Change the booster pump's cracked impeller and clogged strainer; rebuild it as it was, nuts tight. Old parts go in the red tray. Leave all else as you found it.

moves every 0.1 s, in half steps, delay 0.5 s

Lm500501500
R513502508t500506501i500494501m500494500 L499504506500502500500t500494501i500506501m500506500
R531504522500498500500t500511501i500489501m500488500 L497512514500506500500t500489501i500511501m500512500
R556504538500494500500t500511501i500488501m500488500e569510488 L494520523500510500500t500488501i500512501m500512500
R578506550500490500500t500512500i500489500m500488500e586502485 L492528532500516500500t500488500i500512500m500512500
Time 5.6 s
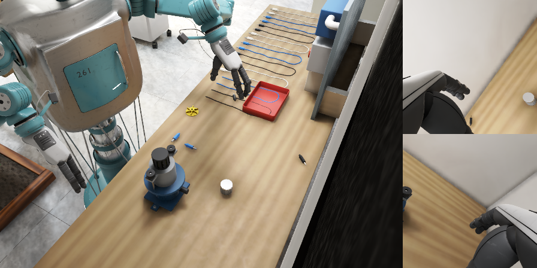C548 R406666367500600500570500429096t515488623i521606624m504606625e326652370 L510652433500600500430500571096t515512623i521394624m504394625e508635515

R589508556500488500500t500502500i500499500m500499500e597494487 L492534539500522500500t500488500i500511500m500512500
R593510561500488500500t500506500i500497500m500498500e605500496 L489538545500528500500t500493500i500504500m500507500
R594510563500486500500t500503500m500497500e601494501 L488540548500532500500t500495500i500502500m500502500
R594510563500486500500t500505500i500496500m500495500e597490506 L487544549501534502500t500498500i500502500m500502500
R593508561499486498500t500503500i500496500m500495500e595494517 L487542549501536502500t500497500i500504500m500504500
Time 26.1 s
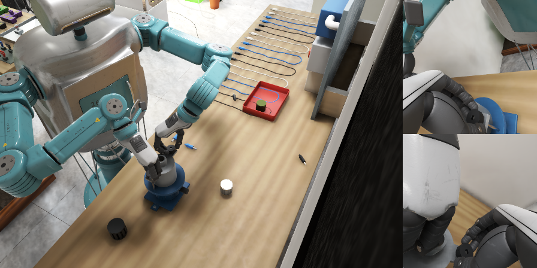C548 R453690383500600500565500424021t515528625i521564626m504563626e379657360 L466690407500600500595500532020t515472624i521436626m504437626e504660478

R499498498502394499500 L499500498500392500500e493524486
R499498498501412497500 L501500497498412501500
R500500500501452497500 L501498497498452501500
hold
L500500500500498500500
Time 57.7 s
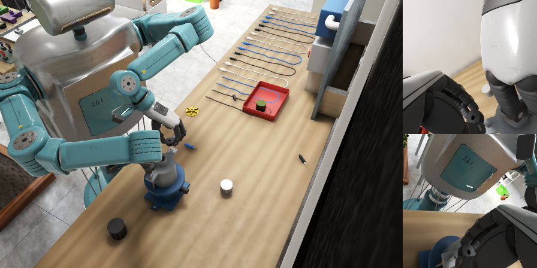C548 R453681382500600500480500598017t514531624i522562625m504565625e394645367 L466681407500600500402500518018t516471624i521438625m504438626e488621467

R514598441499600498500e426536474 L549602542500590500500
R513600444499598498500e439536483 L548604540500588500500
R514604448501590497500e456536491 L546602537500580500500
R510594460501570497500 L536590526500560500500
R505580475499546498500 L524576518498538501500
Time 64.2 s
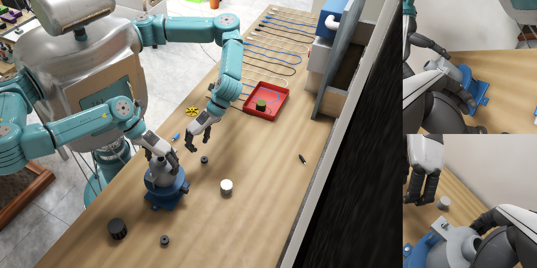C548 R460696396500600500588500452077t515500625i521593626m504592625e381636362 L487705424500600500582500557031t515477624i521430625m504429625e514648505

R500452500t501518500i500491501m500494499e494470506
R500440500t501518500i500490501m500493499e490462507
R500422500t500517499i500489500m500492499e490458507
R500402500t500517499m500491499e490452514
R496406491e482458509 L492488491500508500500
R492430474500496500500e471476500 L479462478500522500500
R482464443500492500500e451502484 L462434460500544500500
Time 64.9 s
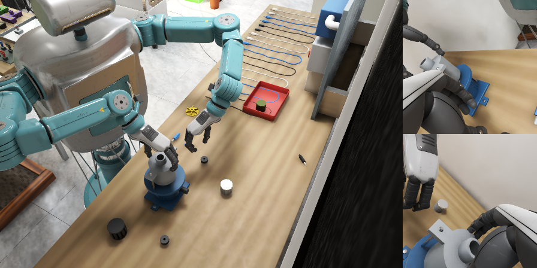C548 R460689396500600500588500452072t516504625i521591626m504591625e380633363 L487705424500600500582500557031t515477624i521430625m504429625e514648505

R469496408500488500500e432526473 L448414446502568499500
R461524389500484500500e416546467 L437416433502582499500
R461546385500482500500e418554470 L431436428500584500500
R463566393500480500500e428556480 L429472427500578500500
R467582402500478500500 L429508427500570500500
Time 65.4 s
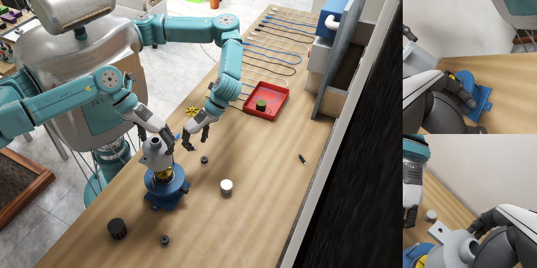C548 R459669392500600500588500453071t515504625i521590626m504590625e375623364 L484700421500600499588500548031t515477624i521430625m504429625e513647502

R470590410499478498500 L439526440500554500500
R469594413499478498500 L457528459500534500500
R472594413498480501500 L479518478499518498500
R473594415498482501500 L492508491
R475592425499484498500
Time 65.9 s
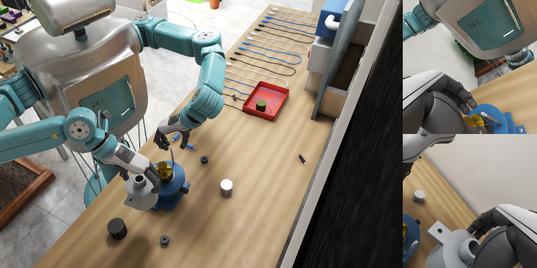C548 R449679364500600501595500468071t515504625i521590626m504590625e356634357 L468685403499600500598501479031t515477624i521430625m504429625e496642467

R480584444499486498500e500534500
R487568465
R496546486498496501500
R499526498t500509500i499495500m501496500
R498520501499498503500t500501500i500501500m500501500
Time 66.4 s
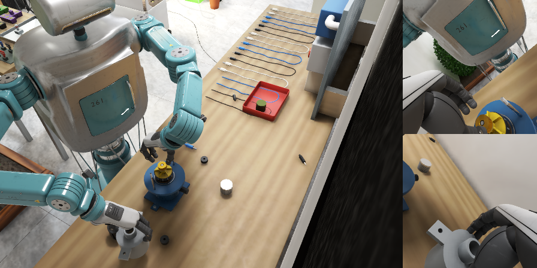C548 R442704341500600501599500485071t515504625i521590626m504590625e347649356 L460690396500600500590500457031t515477624i521430625m504429625e477645451

Rt500500501i500501500m500502500
R498514501t500499500i500502500m500502500
Rt500499500i500502500m500502500
Rt500498500i500503500m500502500
Rt500492500i500508500m500508500
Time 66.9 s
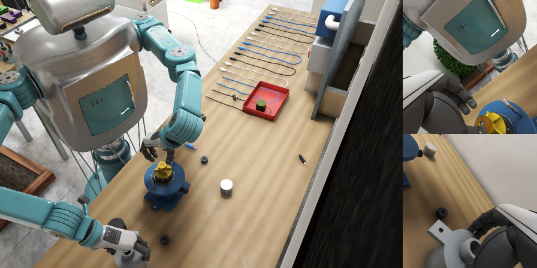C548 R440715335502600500600498490072t515503624i521590626m504590625e348655356 L460690396500600500591500458031t515477624i521430625m504429625e477645451

Rt500492500i500508500
hold
R500494500 L500504500
R500480500 L500518500
R500466500 L502528499
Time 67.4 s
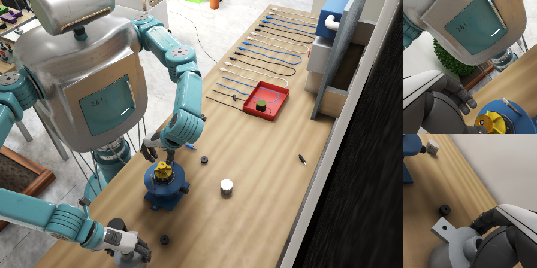C548 R439718335500600500600500491079t515500625i521594626m504594625e348656356 L460690395500600500591500458031t515477624i521430625m504429625e477645451

R500452500m500501501 L503526501
R499446503500498500500 L500520500t500497500i500503500m501503500
R498454511500496500500 L500512500500498500500t500495500i500505500m501505500
R495468522500494500500t500503500i500497500m500496500 Lm500505500
R491482544500490500500t500508500i500491500m500491500 Lt500496500i500505500m500505500
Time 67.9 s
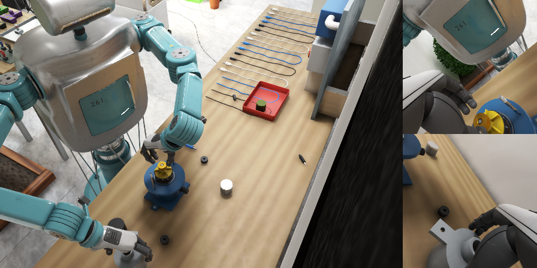C548 R439715335500600500600500491093t515493624i521601626m504601625e348655356 L460692395500600500591500458031t515477624i521430625m504429625e477646451

R488490563500486500500t500511500i500489500m500489500 Lt500496500i500505500m500505500
R487500571500484500500t500503500i500499500m500501500e478492503 Lt500499500i500501500m500501500
R486506569500484500500t500508500i500496500m500497499 L500500500499488498500t501488496i499507497m500503498
R490508557503488501500t500501500i500498500m500497500 L500500500499450498500t502478492i499513495m500506497e563490542
R492506543503492501500t500503500m500495500 L500498500500412500500t503472489i499517493m500509496
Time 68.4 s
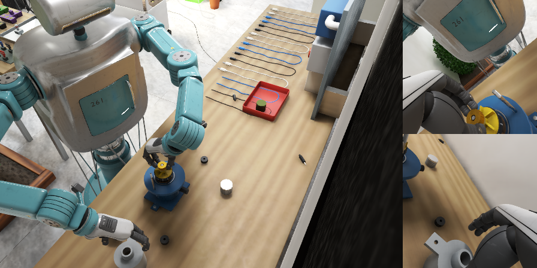C548 R439704339500600500600500494089t515495625i521598626m504599626e346651356 L460696395500600500591500458023t515472624i521434625m504434625e478648451

R496504524t500502500i500499500m500499500 L498498501500388500500t502477492i499515495m500507497e599480593
Rt500514500i500492500m500496500 L497498499498380501500t503475491i499517494m501509497e585466593
Rt500501500i500498500m500498500 L499498498498382501500m501508497
Rt500508500i500495500m500495500 L498498497498388504500t503475490e532426567
R500500500t500494500i500503500m501500500 L499498498498420504500
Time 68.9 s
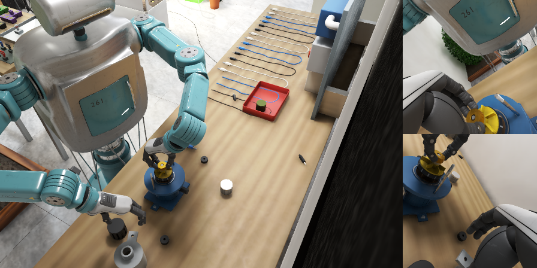C548 R436705355500600500600500507071t515505625i521590626m504591625e340650357 L460696395501600500598499480018t515470624i521436625m504436625e483648455

Rm500501500 L499498498498462504500
Rt500494499 L499498498e497484502
hold
hold
L499498498501472497500t503477492i499515495
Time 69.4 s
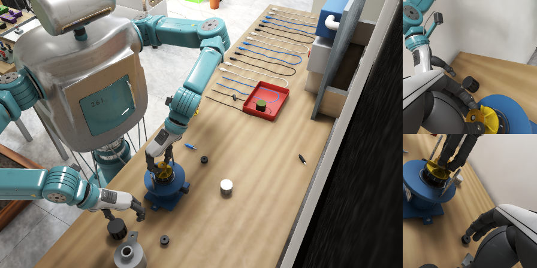C548 R435705357500600500600500508058t515512625i521585626m504586625e340650357 L459696396501600500569499572018t515469624i522437625m504436625e501637476

L498498497501444497500t503480493i499513495m500506497e455404496
L497498495500430500500t503482494i499511496m500505498
L498498497500436500500t503483495i499510497e392378473
L499498498500450500500t503484495i499508497m501504498
L499498498500462500500t503485496i499508498m501503499
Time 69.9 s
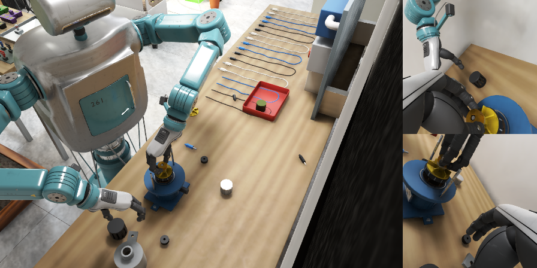C548 R435705357500600500600500508067t515506624i521588626m504588625e340650357 L459696395499600500561500580018t515470624i522437625m504436625e501631478

L501498497498466501500e387444473
L501498497500464500500t503486496i499508498e399462477
L499498498500464500500t502486496e445482488
L499498498500464500500e494498499
L501498497498450501500t502487496e521510499
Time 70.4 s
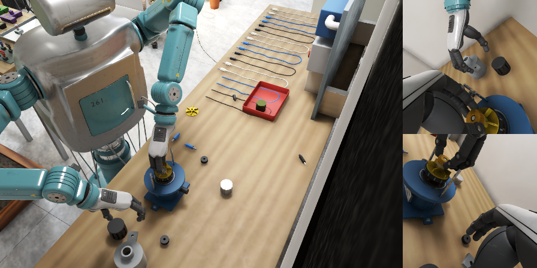C548 R435705357500600500600500508067t515506624i521588626m504588625e340650357 L459696395500600500513500599019t515470624i521437625m504436625e481605474

L499498496500418500500e530526488
L501498494500392500500i499508497e530546469
L502498496500380500500i499507498m500503499e525566450
L501498497500376500500e520586439
L501498497500376500500e513606432
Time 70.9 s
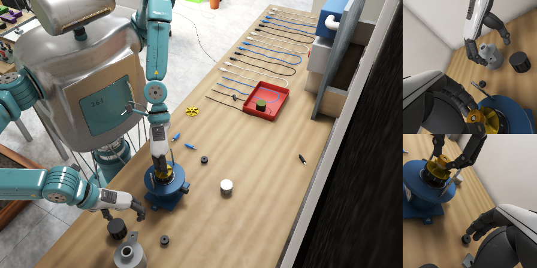C548 R435705357500600500600500508067t515506624i521588626m504588625e340650357 L459696395500600500481500598019t515471624i521437625m504436625e463597470

L502498499500376500500e505620435
L502498499500376500500e492630441
L503498501500376500500e471624445
L502500503503374501500e438574457
L502500506503392501500t503492498i500504499m500503499e426524467
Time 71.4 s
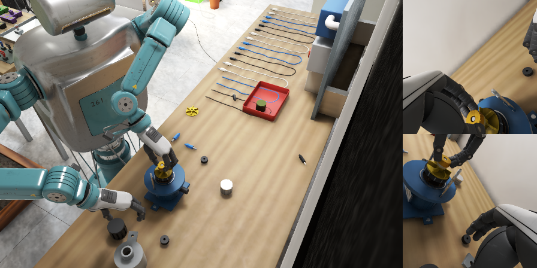C548 R435705357500600500600500508067t515506624i521588626m504588625e340650357 L459696394500600500408500538019t514471624i521437625m504436625e470610461

L499498503500440500500t500499500i500501500m500501500
L501498502498480501500t499501500i500499500m500499500
Lt499501500i500499500m500498500
L500500500500500500500t499501500i500498500m500497500
Lt499502500i500497500m500496500
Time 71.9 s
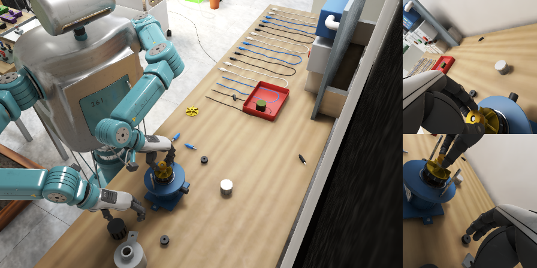C548 R435705357500600500600500508067t515506624i521588626m504588625e340650357 L460696394500600500424500434019t515471624i521437625m504436625e465638446

Lt499504500i500496500m500496500
Lt500503500
Lt501501500i500497500
L499502498502526499500m500498500
L497502499503574501500e550494518
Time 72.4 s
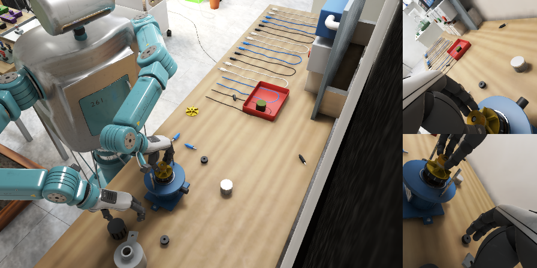C548 R435705357500600500600500508067t515506624i521588626m504588625e340650357 L460695395500600500437500423025t514474624i521435626m504433625e459639444

L497500499501610502500e585504531
L499498498498622501500
L496498498498622501500e588498547
L496498501500622500500
L497502502501622502500
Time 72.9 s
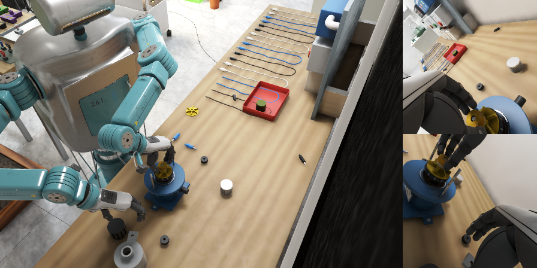C548 R435705357500600500600500508067t515506624i521588626m504588625e340650357 L460696394501600501427501432031t514476624i521430626m504430625e460638444

L497500502501624502500m500501500
L495500503501624502500e580502579
L498500504501624502500
L501502504500616500500e561518575
L502502503498606501500
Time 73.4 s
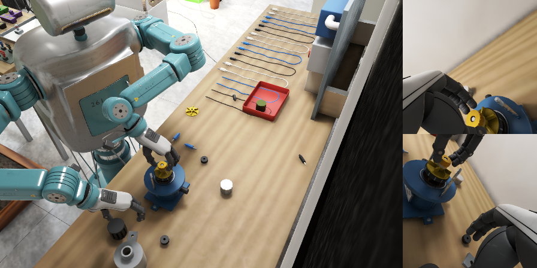C548 R435705357500600500600500508067t515506624i521588626m504588625e340651357 L459695394500600500406500534032t514476624i521430626m504429625e482638455

L501502502501598502500
L500500500501592502500
L500500500501590502500
L503502501501590502500
L502502499500594500500e484572468
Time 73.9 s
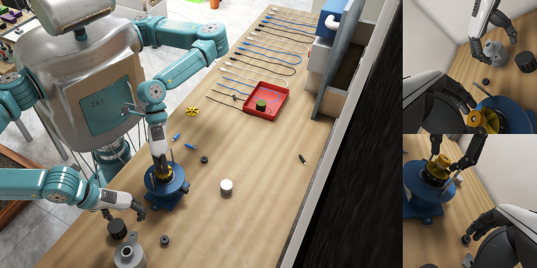C548 R435705357500600500600500508067t515506624i521588626m504588625e340651357 L459695395501600500486500599031t514476624i521430626m504430625e501639474

L500502500500600500500t501499500i500502500m500501500
L501502502500610500500t501495500i500506500m500505500
L501500502500618500500m500505500
L500500500500620500500t500496500i500506500m500505500
L500500500500618500500t500499500i500501500m500505500e388472399
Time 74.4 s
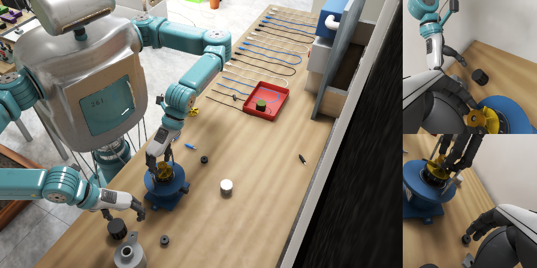C548 R435705357500600500600500508067t515506624i521588626m504588625e340650357 L459695395500600501564499577031t514476624i521430626m504430625e505647478

Lt500501500m500505500
L500500500501480497500t500498499i500504499m500500499
L503500501501412494500t499491498i500507498m500501499e587514575
L501500502501384497500t500485496i500510497m500502498
L498500501500380500500t502486497i499511497m500505498e586498595
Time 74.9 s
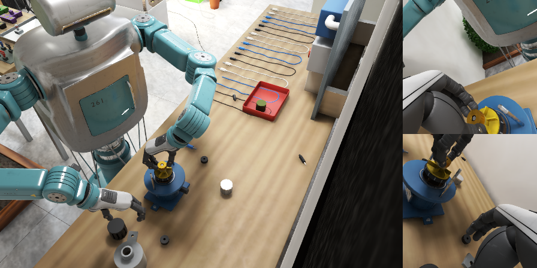C548 R435705357500600500600500508067t515506624i521588626m504588625e340651357 L460695395499600500599501487022t515473625i521435626m504436625e490656460

L498498501498386501500m500506498
L500498500498392501500
L499498498500400500500t503487496m501505498
L497500499500404500500
L497500499499406498500e503476508
